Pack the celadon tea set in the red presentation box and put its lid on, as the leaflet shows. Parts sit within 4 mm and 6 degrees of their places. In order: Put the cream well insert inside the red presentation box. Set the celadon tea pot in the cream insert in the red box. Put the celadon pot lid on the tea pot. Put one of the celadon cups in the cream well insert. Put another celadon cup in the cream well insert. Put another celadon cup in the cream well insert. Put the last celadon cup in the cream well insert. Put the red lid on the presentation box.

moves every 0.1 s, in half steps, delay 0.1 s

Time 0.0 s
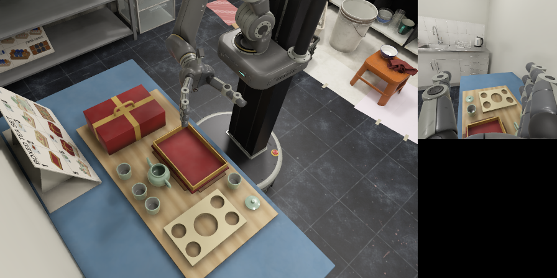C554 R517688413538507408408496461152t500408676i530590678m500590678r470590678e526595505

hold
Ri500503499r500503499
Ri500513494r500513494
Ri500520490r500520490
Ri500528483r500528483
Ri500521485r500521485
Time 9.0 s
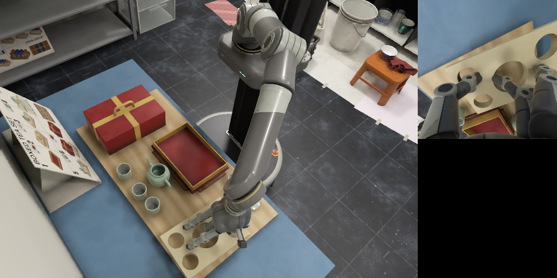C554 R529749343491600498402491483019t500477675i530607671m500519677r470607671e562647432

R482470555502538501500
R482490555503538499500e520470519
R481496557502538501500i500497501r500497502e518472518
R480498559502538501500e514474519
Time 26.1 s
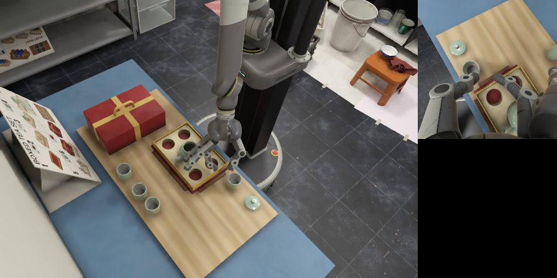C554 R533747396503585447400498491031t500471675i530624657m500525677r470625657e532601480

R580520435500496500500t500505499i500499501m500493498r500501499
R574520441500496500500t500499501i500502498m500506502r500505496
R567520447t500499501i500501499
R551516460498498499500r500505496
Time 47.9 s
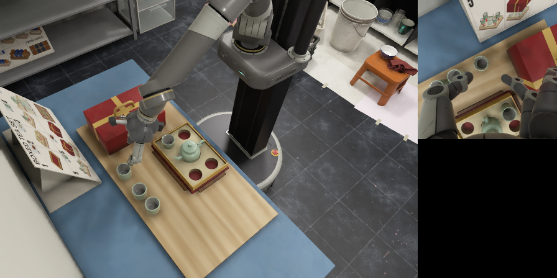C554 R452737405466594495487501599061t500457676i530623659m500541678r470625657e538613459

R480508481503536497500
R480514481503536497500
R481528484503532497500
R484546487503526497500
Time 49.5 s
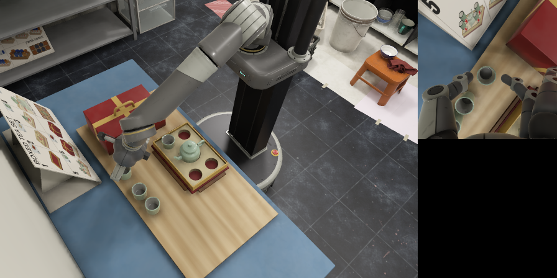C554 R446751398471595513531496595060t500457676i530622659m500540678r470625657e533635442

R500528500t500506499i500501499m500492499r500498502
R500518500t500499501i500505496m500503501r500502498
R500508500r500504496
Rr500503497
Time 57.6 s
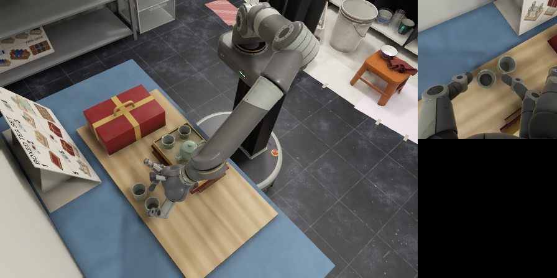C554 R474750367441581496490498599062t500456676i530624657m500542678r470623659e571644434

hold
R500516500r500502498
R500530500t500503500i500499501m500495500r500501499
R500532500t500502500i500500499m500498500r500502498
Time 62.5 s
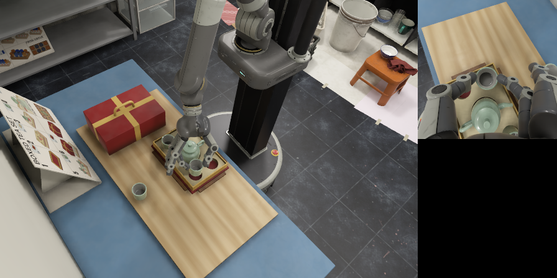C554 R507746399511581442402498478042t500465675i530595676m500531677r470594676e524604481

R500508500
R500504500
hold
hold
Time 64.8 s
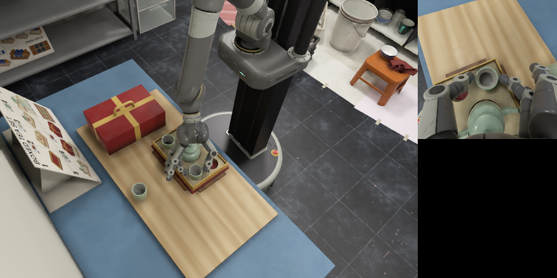C554 R507755399511581442402498478053t500460675i530600674m500536678r470599674e519609476

Ri500515490r500519487
Rt500499500i500511492m500501500r500513491
Ri500509493r500508494
Ri500506494r500504497
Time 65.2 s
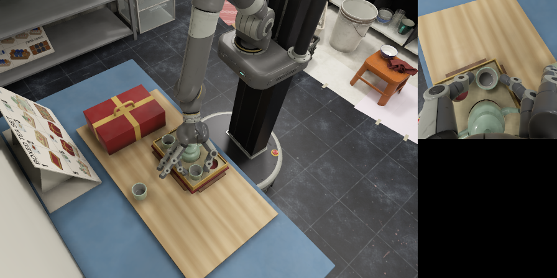C554 R507755399511581442402498478055t500460675i530619662m500538678r470622659e519609476

R500496500t500497500i500504496m500504500
R498474499r500502498
R493456497500502500500
R470460488502516501500
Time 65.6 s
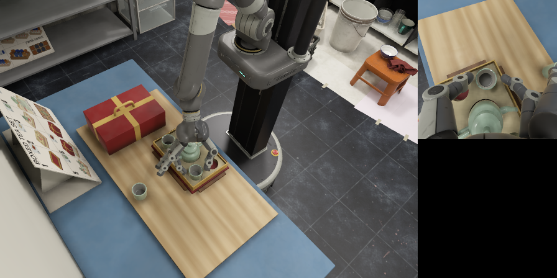C554 R507751399511581442402498478060t500458675i530624657m500541678r470623658e520607477

R446476478502528501500r500503498
R434490471501534498500
R431498472501536498500r500502498
R432498470502536501500e503512477
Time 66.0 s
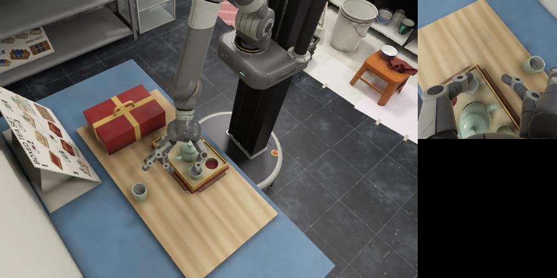C554 R495746394499581442400499500061t500457675i530624657m500542678r470624657e521606480

R432500470501536503500
R432500470501536503500
R430500471502536501500
R430502471502536501500
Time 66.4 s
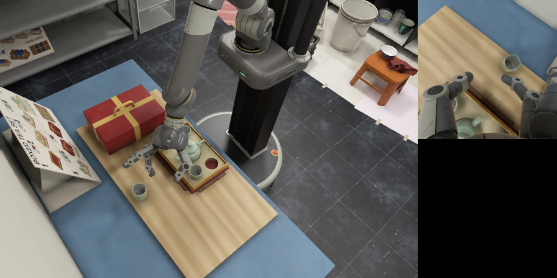C554 R479747388484582445404498527061t500457675i530624657m500542678r470625656e521609475

R432502470501536503500
R444504473501532503500
R453506477501526503500
R465506486501518503500
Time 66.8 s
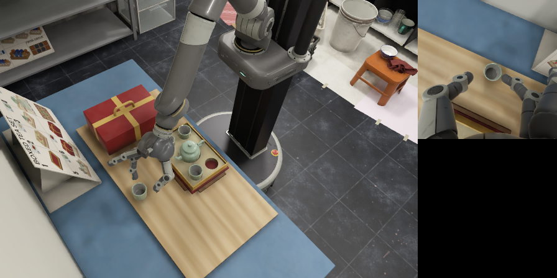C554 R466748382471583452414498550061t500457675i530624657m500542678r470625656e520613468

R478506491500510500500
R489504495500506500500
R494504498
hold
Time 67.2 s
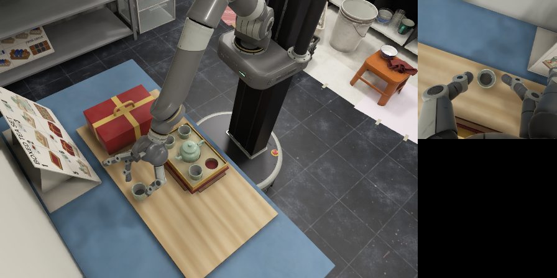C554 R461749380467583455417498556061t500457675i530624657m500542678r470625656e520616464

hold
R499500502
hold
R502504501
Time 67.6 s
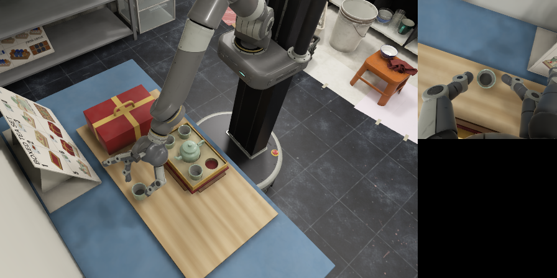C554 R461750380467583455418498557061t500457675i530624657m500542678r470625656e520617464

R500516500t500503500i500499501m500495499r500498502
R500528500t500501500i500501500m500498500r500499500
R500530500t500504500i500499501m500494500r500498502
R500524500t500500501i500500499m500501501r500501499
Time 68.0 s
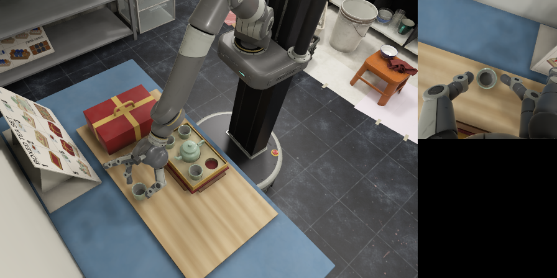C554 R461754380467583455417498556057t500458675i530625657m500539677r470623658e521619461

R497512501i500501499
R500504500t500499500i500505496m500502500
Rr500502498
Ri500502498
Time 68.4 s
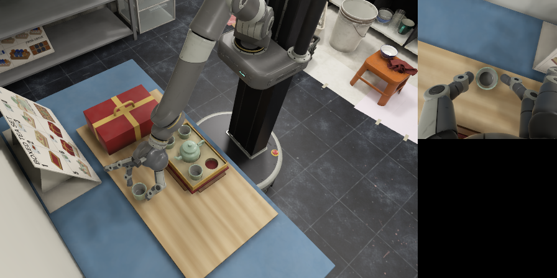C554 R461756380467583455417498556057t500458676i530624658m500539678r470622659e523621458

Rt500504500m500496500r500503497
Rt500507500m500494500
Rt500505500m500495500
Rt500505500m500495500
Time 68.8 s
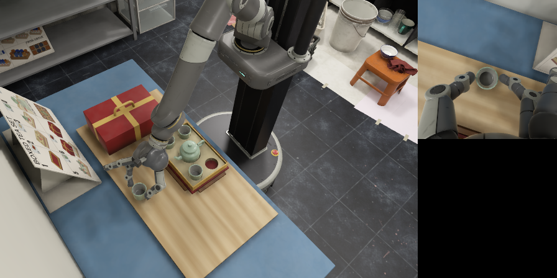C554 R461756380467583455417498556050t500462676i530625657m500535678r470622660e523621458

Rt500505500m500495500r500503497
Rt500503499i500499501m500496499
Rt500508498i500495505m500487497r500500499
Rt500513496i500493506m500479493r500496503
Rt500515496i500493506m500477493r500494505
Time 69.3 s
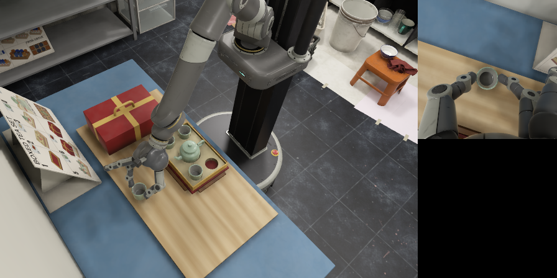C554 R461756380467583455417498556044t500465676i530622659m500532678r470619662e523621458

R500492500t500516496i500492506m500476493r500494504
R503482503i500492506r500496503
R521470511500506500500i500492506r500496503
R544464520500514500500i500492505r500494504
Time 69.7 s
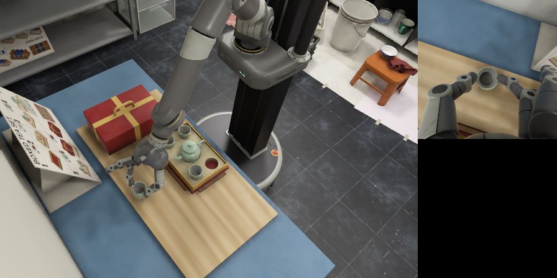C554 R461754381466583455418498557042t500466675i530613666m500532678r470611668e523620459

R561464525499518502500i500492505r500497502
R566470529499520502500
R565472531502520501500t500514496i500494504m500477493r500499500
R565474531502520501500
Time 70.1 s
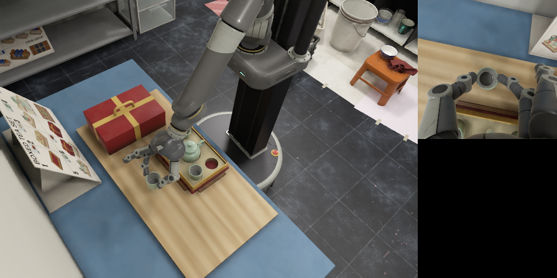C554 R475747387461583460426498568042t500466675i530605672m500532678r470607671e542613459

R563478530502520501500i500497502r500498501
R566478529502520501500i500500499r500495503
R566478529500520500500
R565478531500520500500i500500499
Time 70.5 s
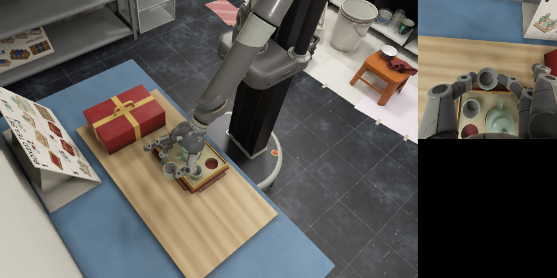C554 R489742394455583466437498578042t500466675i530601674m500532678r470603673e562609462

R567480532502522501500i500496502
R570480530502522501500i500494503
R571480531502522501500
R578490536502524501500
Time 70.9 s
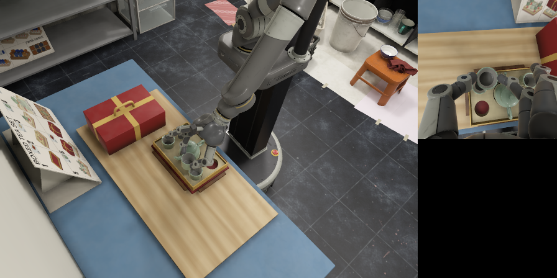C554 R504737401451583474450498587042t500466675i530597675m500532678r470601674e580607468

R587502542502526501500
R580524537501524503500e595534517
R558548528501518503500e586552490
R534556516502512501500e561554477
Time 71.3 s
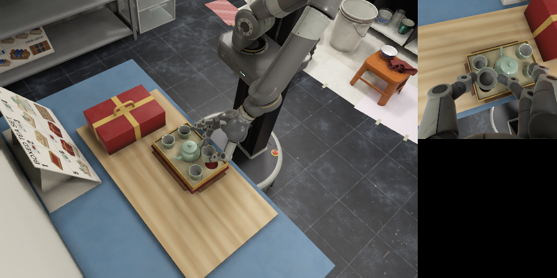C554 R521740410446583483467498594042t500466675i530596676m500532678r470601674e598610475

R515544506e532538479
R504526502e510520485
R499512502e504510491
R500506500
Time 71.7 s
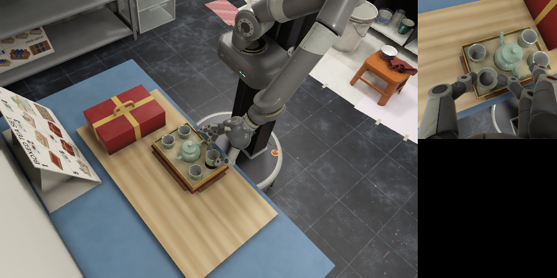C554 R524748411446583486470497595042t500466675i530596676m500532678r470601674e608619471

hold
hold
hold
R498510499
R499522497
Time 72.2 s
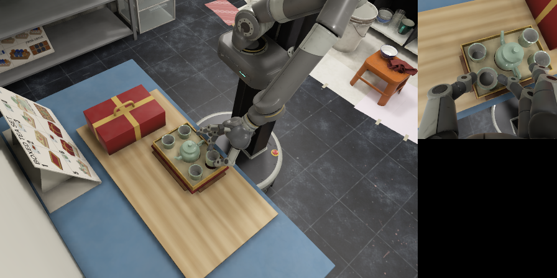C554 R524749411446583486470497595042t500466675i530596676m500532678r470601674e608620470

R499528497e512524481
R500526500
R500516500
R500504500
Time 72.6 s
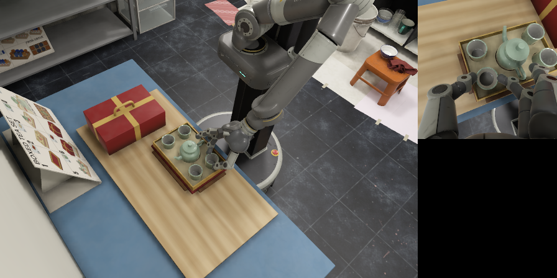C554 R524754410446583486470497595042t500466675i530596676m500532678r470601674e610624466

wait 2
Rt500511497i500499500m500482495
Rt500504499m500494499
Rt500499500i500501500m500501500
Rt500498500i500501500m500502500
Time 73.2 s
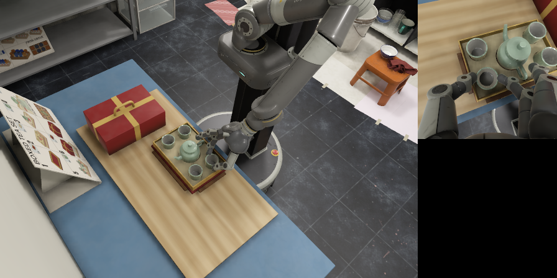C554 R524755410446583486470497595044t500466675i530595676m500533678r470601674e610624466

Rt500497500m500503500
Rt500496500m500503500
Rt500495500i500514492m500504500r500511493
Ri500517490r500514491
Rt500495501i500516490r500514491
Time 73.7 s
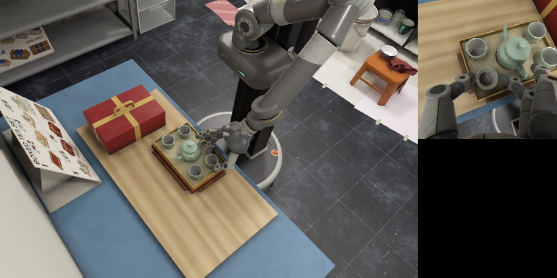C554 R524755410446583486470497595052t500462675i530602673m500537678r470606671e610624466

Ri500515489r500512491
Rt500499500i500512491r500509492
Ri500509493r500508493
Rt500501500i500505496
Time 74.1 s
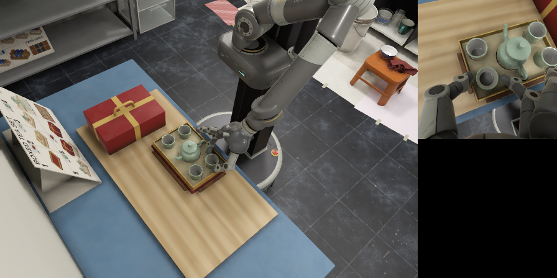C554 R524755410446583486470497595056t500459676i530621660m500538678r470620661e610624466

hold
R499494502
R499474502i500501499
R497450501t500504500m500496500
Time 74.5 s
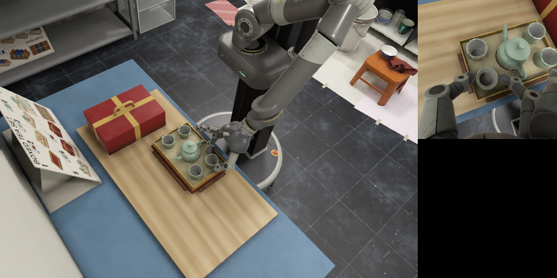C554 R524754410446583486470497595056t500459676i530624658m500538678r470624657e609624466

R480430502502498501500t500512500m500488500
R455424503504496500500t500512500m500488500
R428446507506494500500t500503499i500500501m500496499r500499500
R406470514508492501500t500508498i500495504m500489497r500495504
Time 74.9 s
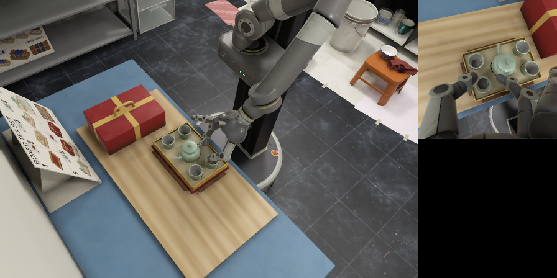C554 R517739411447583486467495594036t500469676i530624657m500528678r470624657e605615474

R397482521510490502500t500502500i500499500m500498500r500501500
R397482525508490501500t500507499i500498501m500490498r500498502
R400482533509490499500t500501501i500506495m500502502r500503498
R403482536509490499500t500503499i500505495m500496499r500501500
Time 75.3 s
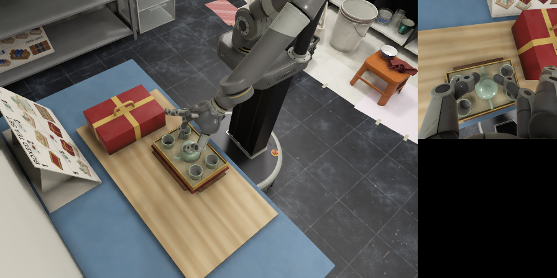C554 R495734416447584488460488591025t500473675i530618663m500521676r470622659e588609470

R405482541508490501500t500499501m500504502r500502498
R408482547508490501500i500505496
R409484554508492501500i500503497m500504501e423478518
R412484557508492501500
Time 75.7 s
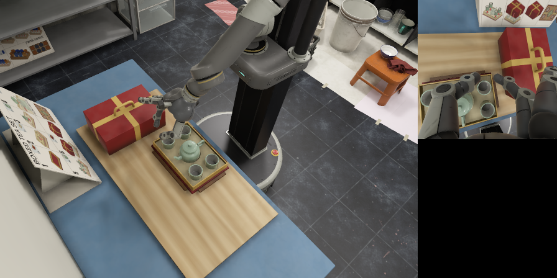C554 R474731426448585489453482587028t500473676i530620661m500524678r470624657e570603471

R415482560508490501500i500505496
R420480565508490501500i500505496
R424482570508490501500
R428484572508490501500i500503497
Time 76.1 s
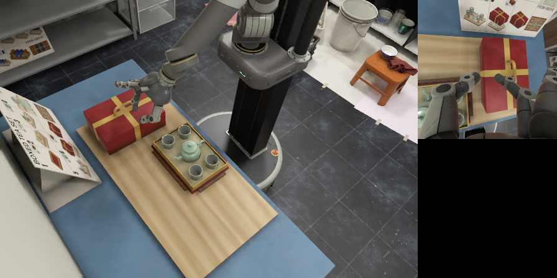C554 R455727440448585491447476581030t500472676i530623659m500526678r470625657e554599478

R437486565506492500500
R448492554506494500500
R464498540504496500500
R479504524504498500500
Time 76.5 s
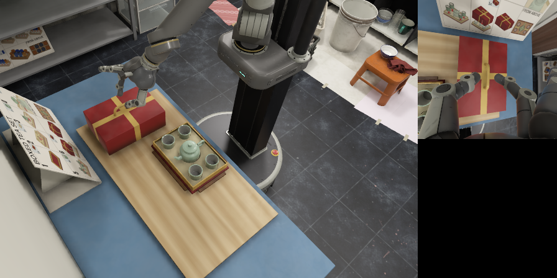C554 R442725453449586492442472576030t500472676i530624657m500526678r470625657e543596486

R491504511502498501500
R497506503
hold
hold
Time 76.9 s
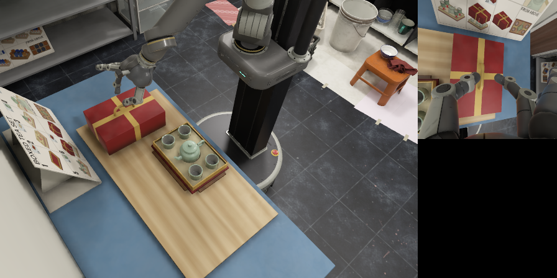C554 R440726455449586492441471575030t500472676i530625657m500526678r470625657e540597487

hold
R502522501
R500544500
R500548500
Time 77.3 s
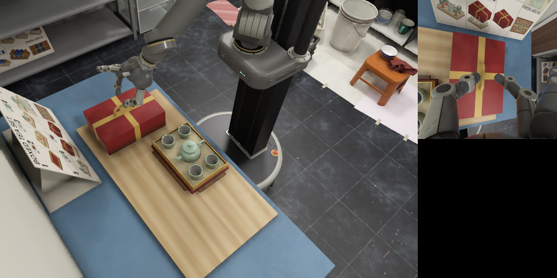C554 R440729456449586493441471575030t500472676i530625657m500526678r470625657e540597485

R502538501
R501520503
hold
hold
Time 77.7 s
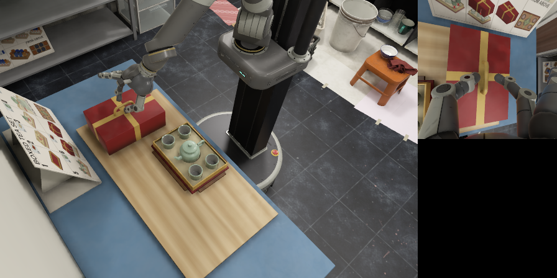C554 R440736456449586493441471575030t500472676i530625657m500526678r470625657e536601479

hold
Rt500505500m500495500
hold
Rt500505500m500495500
Rt500505500m500495500
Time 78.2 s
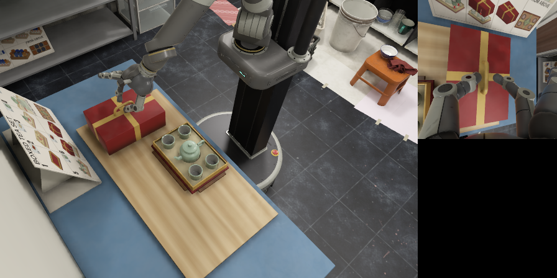C554 R440736456449586493441471575022t500476676i530625657m500522678r470625657e536601479

Rt500505500m500495500
Rt500505500m500495500
Rt500505500m500495500
Rt500505500m500495500
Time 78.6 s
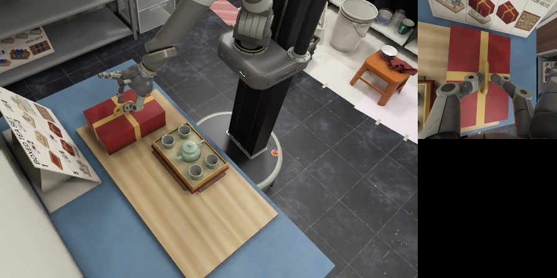C554 R440736456449586493441471575012t500481676i530625657m500516678r470625657e536601479

Rt500499500m500495500
Rt500499500m500495500
Rt500506498i500499501m500493497r500499501
Rt500515495i500494505m500482491r500494505
Rt500522490i500493506m500471483r500493506
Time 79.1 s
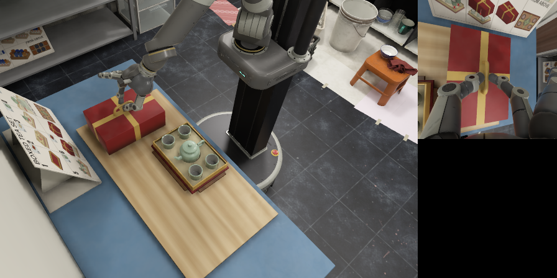C554 R440736456449586493441471575005t500483676i530624657m500512678r470624657e536601479

Rt500522489i500492506m500469482r500492506
R500496500i500492506r500492506
R500488500t500521490i500492506m500469483r500492506
R501472498i500492505r500492505
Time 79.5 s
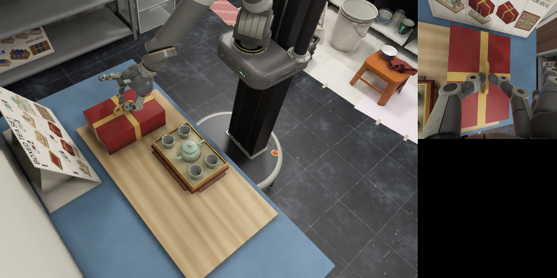C554 R440735456449586493441471575003t500485675i530614665m500511678r470615665e536601479

R503452497500496500500i500492505r500492505
R510442487500488500500i500492505r500492505
R516448472500476500500i500492505r500492505
R523460460500468500500i500492505r500492505
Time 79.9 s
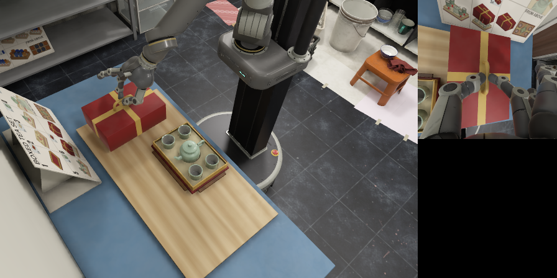C554 R442725453449585489436471571003t500485675i530605671m500511678r470605671e540596487

R527474459500464500500i500493504r500492504
R532482463500464500500
R534482464500464500500
R535482462499464497500
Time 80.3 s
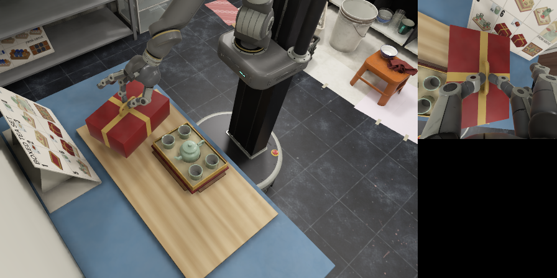C554 R448720444454585476420470551003t500485675i530597676m500511678r470596676e540593498

R538484466499464497500
R540484466498462499500
R543482468500462500500
R547482469500464500500
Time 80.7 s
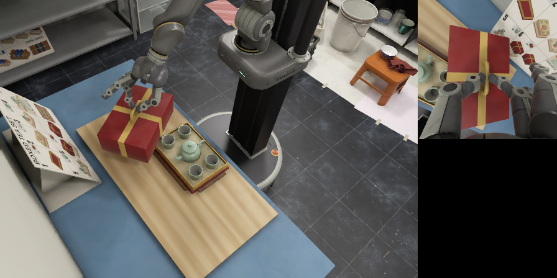C554 R456716436462585465408471527003t500485675i530597676m500511678r470596676e540591507

R549484470499464497500
R549484475499464497500
R551484475498464499500
R553484476498462499500
